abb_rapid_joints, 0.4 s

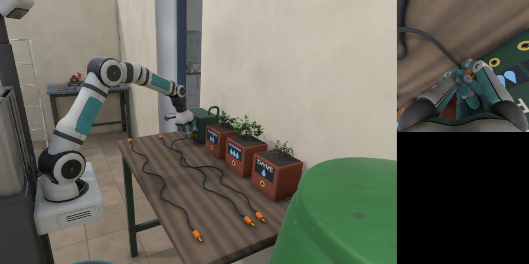R joints -25 28 85 -9 52 32, 665 252 851, 29 -1 -96, 96 -3 29, 21, tips 0 31 90, 10 -6 147, -7 -14 108, 2 -8 125, -10 -7 147. Torso joints 460. Base. Camera 95 -908 1338, 45 83 -34, 88 -47 2
MoveAbsJ [-25.4,28.5,85.1,-9.4,51.7,31.8], vmax, fine, tool0;
g_MoveTo 20.6;
Set_thumb [0.0,31.0,90.4];
Set_index [10.3,-5.9,147.2];
Set_middle [-7.1,-13.6,107.9];
Set_ring [1.9,-8.3,124.7];
Set_little [-9.5,-6.6,146.9];
Set_torso [459.8];
Set_base [0.0,0.0,0.0];

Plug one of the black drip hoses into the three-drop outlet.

MoveAbsJ [-26.7,24.7,93.8,-23.8,35.5,43.2], vmax, fine, tool0;
g_MoveTo 29.6;
Set_thumb [0.0,28.1,100.3];
Set_index [1.5,-0.5,142.7];
Set_middle [-12.6,-16.7,93.2];
Set_ring [11.2,-15.4,108.3];
Set_little [-1.1,-2.1,141.8];
